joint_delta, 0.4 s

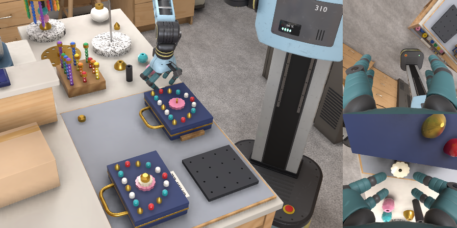R joints 85 101 -103 132 -105 83 -119, 294 -405 27, -7 -12 -99, 88 -47 0, 46, tips 19 -31 115, 19 31 115, -19 31 115, -19 -31 115. L joints 145 38 -126 84 -50 98 -55, 474 233 343, 0 0 -100, 0 -100 0, 112, tips 19 66 131, 19 -66 131, -19 -66 131, -19 66 131. Torso joints 618. Base. Camera 1408 128 920, -71 -31 -64, -42 90 3

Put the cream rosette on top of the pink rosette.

R480483482485479468500487t500508495i500490495m500491495r500509495 B500500500
